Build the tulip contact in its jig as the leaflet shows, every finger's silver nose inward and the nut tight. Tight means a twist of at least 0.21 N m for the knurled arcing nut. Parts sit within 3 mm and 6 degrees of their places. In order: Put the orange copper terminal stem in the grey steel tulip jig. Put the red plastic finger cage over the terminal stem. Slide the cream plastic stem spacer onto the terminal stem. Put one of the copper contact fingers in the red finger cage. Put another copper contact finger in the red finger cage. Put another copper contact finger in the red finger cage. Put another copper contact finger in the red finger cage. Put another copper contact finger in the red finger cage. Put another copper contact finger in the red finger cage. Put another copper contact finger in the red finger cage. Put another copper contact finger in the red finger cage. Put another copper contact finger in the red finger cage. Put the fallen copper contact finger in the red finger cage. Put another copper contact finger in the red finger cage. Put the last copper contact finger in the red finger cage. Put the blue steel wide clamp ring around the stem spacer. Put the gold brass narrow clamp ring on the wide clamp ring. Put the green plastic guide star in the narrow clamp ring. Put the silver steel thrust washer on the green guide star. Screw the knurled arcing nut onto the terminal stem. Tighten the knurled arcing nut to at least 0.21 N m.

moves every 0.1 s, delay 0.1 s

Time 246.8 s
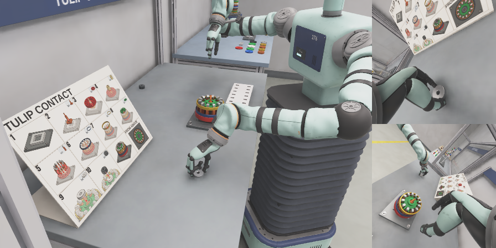C531 R527579520500600500449500414027t513512605i513566605m505536562e550570604 L509638409500600499590500544018t513482604i512440605m505463560e596579386

Lt500492499i501507499m500500497
hold
hold
R498502505500505500500 L501492501500503500500m500500497
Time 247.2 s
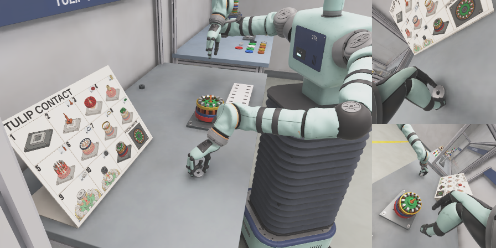C531 R527579520500600500449500414027t513512605i513566605m505536562e550570604 L509638409500600499590500544017t513482605i513440606m505463557e596579386

R495505510500510500500 L502483503500507500500
R494507512500511500500 L503471513500517500500
R495507511500510501500 L505463525500528500500
R497504508500506501500 L508462537500536500500
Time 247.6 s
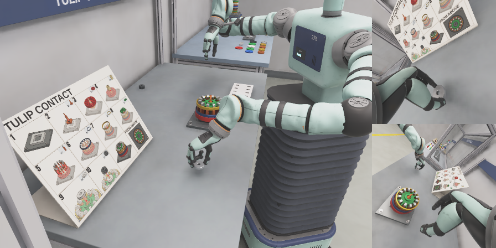C531 R524583524500600500437500423027t513512605i513566605m505536562e553570607 L510627414500600499598501520017t512482605i513440606m505463555e598573383

R500501503500502500500 L509464546501540500500
L510468551501540499500
L510471554500540499500
L510474556500540500500
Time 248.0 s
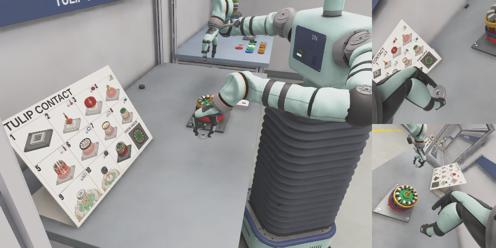C531 R524583525500600500435500424027t513512605i513566605m505536562e554570608 L514613436499600498592500461017t512481605i513440606m505463555e595567383

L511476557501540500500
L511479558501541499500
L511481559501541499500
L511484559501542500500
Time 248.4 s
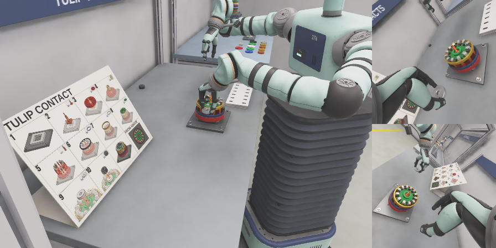C531 R524583525500600500435500424027t513512605i513566605m505536562e554570608 L519605460499600499553500415017t512481605i513440606m505463555e584566392

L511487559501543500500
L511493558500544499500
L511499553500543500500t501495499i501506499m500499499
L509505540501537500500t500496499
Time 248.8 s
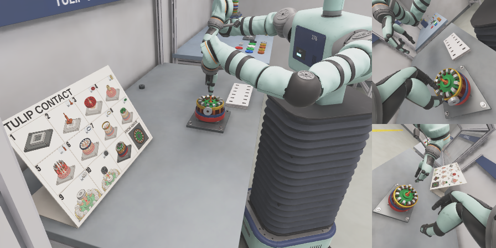C531 R524583525500600500435500424027t513512605i513566605m505536562e554570608 L523602485499600500489500401007t513475603i514447605m505463555e569568411

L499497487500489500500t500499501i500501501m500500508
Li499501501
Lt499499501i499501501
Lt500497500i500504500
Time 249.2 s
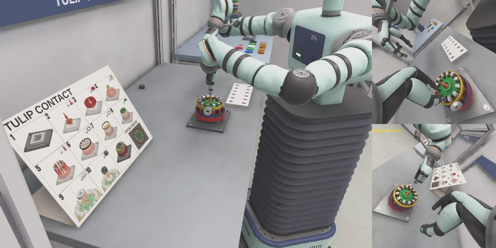C531 R524583524500600500435500424027t513512605i513566605m505536562e554570608 L523602482499600500498500400004t513473604i513449605m505464562e571567408

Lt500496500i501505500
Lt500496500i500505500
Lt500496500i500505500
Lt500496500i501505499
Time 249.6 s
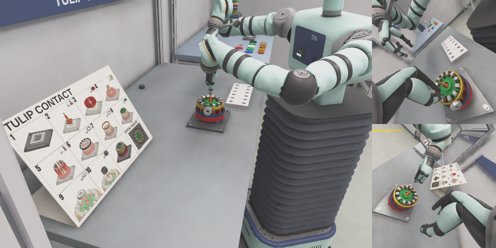C531 R524583525500600500435500424027t513512605i513566605m505536562e554570608 L523602482499600500498500400000t513469604i514454606m505463562e571568408

L501500498500498499500t500504500i500496500
L500503496500492494500t500511500i499487500
L498507495501486487500t500516500i499481500
L497508494503479481500t500518500i499480500
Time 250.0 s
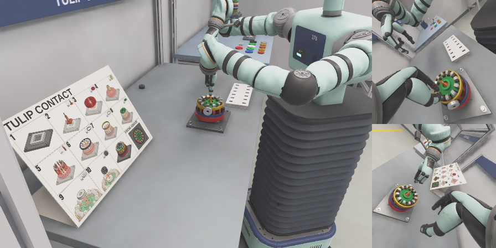C531 R524583525500600500435500424027t513512605i513566605m505536562e554570608 L522604481510600501510500400009t513476604i513446606m505463562e571568408

L497509492506473477500
L497508491509469476500
L498508490512469476500
L499509490516469477500
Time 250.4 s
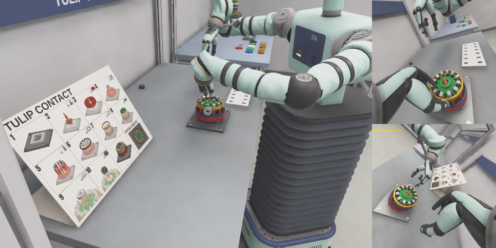C531 R524583525500600500435500424027t513512605i513566605m505536562e554570608 L521608478540588524552500415028t513489604i513433605m505463562e574571404

L499510490518468479500
L500511490520468482500
L501514490522469485500
L501518490524470488500
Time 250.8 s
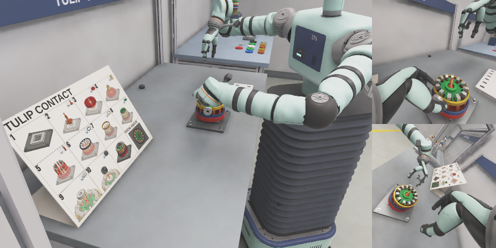C531 R524583525500600500435500424027t513512605i513566605m505536562e554570608 L521613475540562568586499449029t513489604i513432605m505463562e586582396

L502520491523473491500
L502520493518479494500
L502518496512486497500e520525502
L502510498506492499500
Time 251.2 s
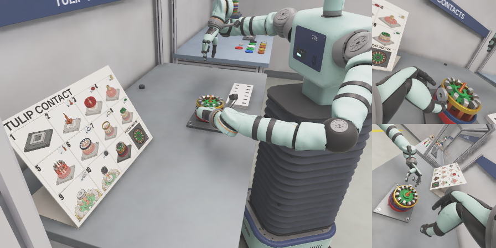C531 R524583525500600500435500424027t513512605i513566605m505536562e554570608 L520621473520536591598499479029t513489604i513432605m505463562e598596393

L501503500
hold
hold
L502498505501499501500t500498500i500501500
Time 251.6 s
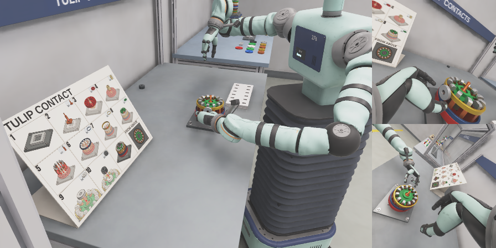C531 R524583525500600500435500424027t513512605i513566605m505536562e553570608 L520622472517535592598499482029t513489604i513432605m505463562e599597393

L503498509t500496500i500503500
L503498510500499500500t500492499i500507499m500500497
L502498509t500498500i500502500m500500499
L502498506500499500500t500501500i500499500m500500501
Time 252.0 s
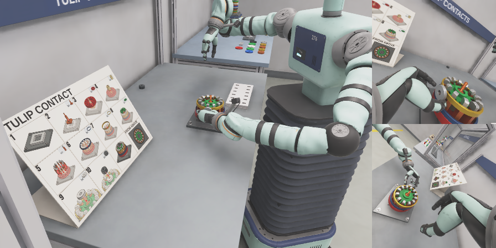C531 R524583525500600500435500424027t513512605i513566605m505536562e553570608 L521622476516534593599500483021t513484604i513437605m505463561e599597394

L501499503m500500502
L501499502m500500501
hold
hold
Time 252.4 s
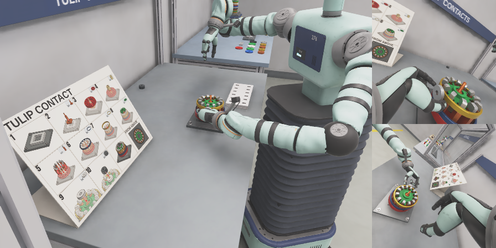C531 R524583525500600500435500424027t513512605i513566605m505536562e553570608 L521622477515534593599500484025t513487604i513434605m505463562e599597394

hold
Lt500495500i500505500
hold
Li500505500
Lt500496500i500505500
Lt500496500i500505500
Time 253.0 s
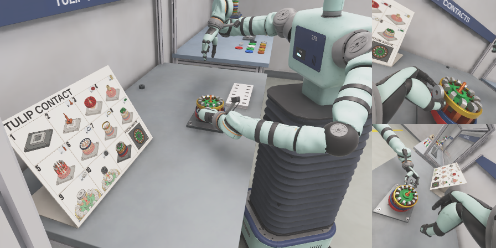C531 R524583525500600500435500424027t513512605i513566605m505536562e553570608 L521622477515534593599500484019t513483604i513439605m505463562e599597394

Lt500499500i500502500
Lt501495499i501506499m500500498
Lt500492499i501509498m500500497
hold
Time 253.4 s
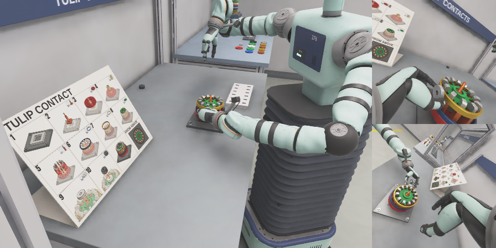C531 R524583525500600500435500424027t513512605i513566605m505536562e553570608 L521622477515534593599500484018t513482604i513440606m505463561e599597394

Lt501491498i501510498m500500497
L501498499m500500497
L501497498
L501495496t501491498m500500497
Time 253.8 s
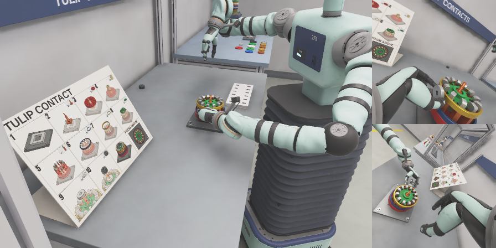C531 R524583525500600500435500424027t513512605i513566605m505536562e553570608 L521622477515534593599500484017t513481604i513441605m505463558e599597394

L501489494
L500483494498501501500
L500478499491506502500m500500498
L501474505483510503500
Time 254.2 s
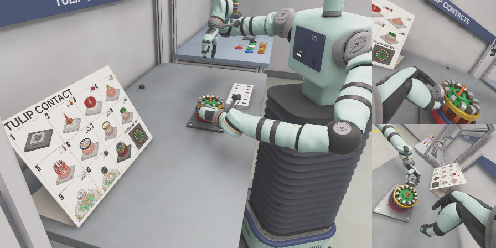C531 R524583525500600500435500424027t513512605i513566605m505536562e553570608 L521617475516537591598500482017t513481604i513441605m505463555e596590391

L502474511476512505500
L502476514472514507500m500499498
L503479515471516509500
L504481516471516511500e472453517
